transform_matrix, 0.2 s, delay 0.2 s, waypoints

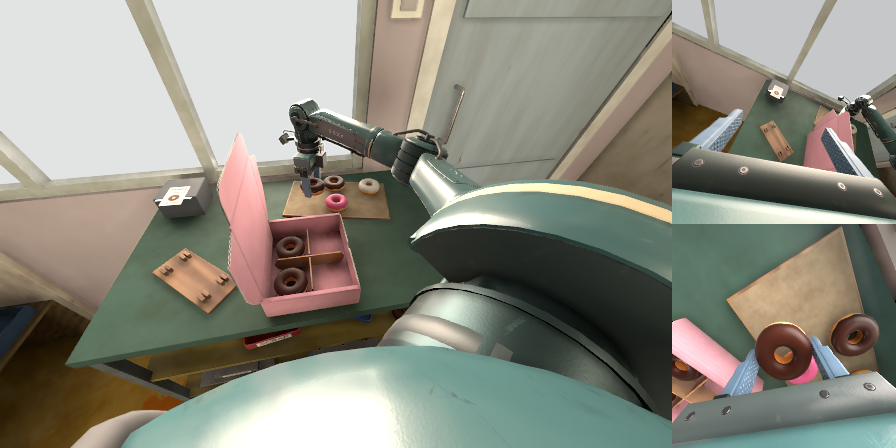R 560 -405 83, -1 -2 -100, 47 -88 1, 68. L 453 140 450, 70 -45 -55, -44 -88 16, 110. Base. Head -44 44. Camera 89 -57 478, 52 -50 -69, -69 -73 0
right matrix: 0.880 0.475 -0.014 0.560 0.475 -0.880 -0.017 -0.405 -0.021 0.009 -1.000 0.083; gripper: 0.068
left matrix: 0.553 -0.445 0.704 0.453 -0.132 -0.882 -0.453 0.140 0.823 0.158 -0.547 0.450; gripper: 0.110
base: 0.000 0.000 0.000
head: -0.759 0.765

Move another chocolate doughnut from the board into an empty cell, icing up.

right matrix: 0.873 0.487 -0.010 0.518 0.487 -0.873 -0.007 -0.378 -0.012 0.001 -1.000 0.100; gripper: 0.066
left matrix: 0.555 -0.444 0.704 0.453 -0.125 -0.881 -0.457 0.140 0.823 0.165 -0.544 0.451
base: 0.000 0.000 0.001
